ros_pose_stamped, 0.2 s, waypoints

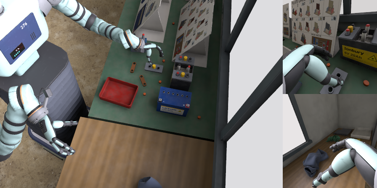R 488 -218 348, 69 40 -61, 52 -86 2, 81, tips 13 -10 103, 18 89 104, 3 90 105. L 499 380 89, 53 -15 -84, -28 -96 0, 61, tips 13 -3 105, 20 -77 105, 5 -76 105. Base. Camera 811 -365 1153, -23 43 -87, 87 49 2
right_pose: {position: {x: 0.4881, y: -0.2183, z: 0.3476}, orientation: {x: -0.862, y: -0.244, z: -0.429, w: 0.111}}
right_gripper: {position: 0.0806}
right_thumb: {thumb_x: 0.0126, thumb_y: -0.0103, thumb_z: 0.1033}
right_index: {index_x: 0.0178, index_y: 0.0890, index_z: 0.1043}
right_middle: {middle_x: 0.0034, middle_y: 0.0896, middle_z: 0.1053}
left_pose: {position: {x: 0.4991, y: 0.3796, z: 0.0887}, orientation: {x: 0.949, y: -0.135, z: 0.283, w: 0.041}}
left_gripper: {position: 0.0612}
left_thumb: {thumb_x: 0.0125, thumb_y: -0.0027, thumb_z: 0.1046}
left_index: {index_x: 0.0200, index_y: -0.0767, index_z: 0.1054}
left_middle: {middle_x: 0.0055, middle_y: -0.0764, middle_z: 0.1051}
base: {forward: 0.0000, left: 0.0000, turn_left: 0.000}

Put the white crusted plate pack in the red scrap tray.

right_pose: {position: {x: 0.4881, y: -0.2176, z: 0.3478}, orientation: {x: -0.862, y: -0.244, z: -0.429, w: 0.110}}
left_pose: {position: {x: 0.5220, y: 0.3815, z: 0.1282}, orientation: {x: 0.923, y: -0.248, z: 0.281, w: 0.081}}
left_gripper: {position: 0.0680}
left_thumb: {thumb_x: 0.0126, thumb_y: 0.0010, thumb_z: 0.1045}
left_index: {index_x: 0.0200, index_y: -0.0799, index_z: 0.1052}
left_middle: {middle_x: 0.0055, middle_y: -0.0793, middle_z: 0.1050}
base: {forward: 0.0000, left: -0.0001, turn_left: 0.000}
